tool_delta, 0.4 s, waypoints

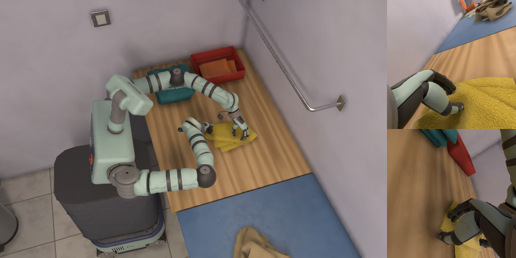R 62 1451 979, 21 97 -12, 51 -1 86, 34, tips 13 16 104, 17 62 105, 4 63 105. L 222 1440 965, -12 97 -20, -86 0 52, 30, tips 13 -18 104, 18 -60 105, 3 -60 105. Base. Camera 2265, 0 82 57, 100 0 0

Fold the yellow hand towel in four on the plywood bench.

R500503503501500500490t500505500i500496500m500495500 L500504503499500500470t501485497i500509498m500505499 B500500500
